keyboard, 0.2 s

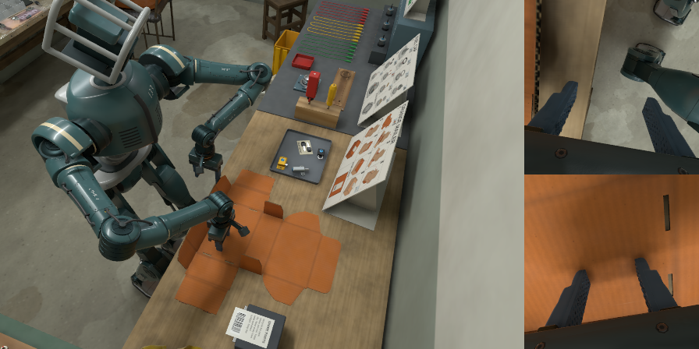R -76 1085 616, 1 100 0, -32 0 -95, 51. L -150 1064 870, 0 100 0, -94 0 34, 72. Base. Camera 1100, 4 77 64, 100 -5 0

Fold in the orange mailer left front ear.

R> x1 L> d28 f1 s7 e1
